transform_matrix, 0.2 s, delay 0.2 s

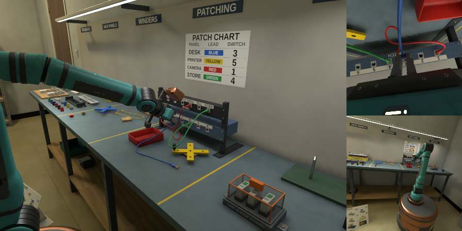R 484 -550 926, 60 -49 -63, 63 78 0, 12. Base. Camera -508 -619 1284, 95 7 -31, 7 -100 0
matrix: -0.494 0.626 0.604 0.484 0.392 0.780 -0.487 -0.550 -0.776 -0.003 -0.631 0.926; gripper: 0.012
base: 0.000 0.000 0.000

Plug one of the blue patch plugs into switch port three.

matrix: -0.493 0.620 0.611 0.488 0.390 0.785 -0.482 -0.555 -0.778 0.001 -0.628 0.923; gripper: 0.000
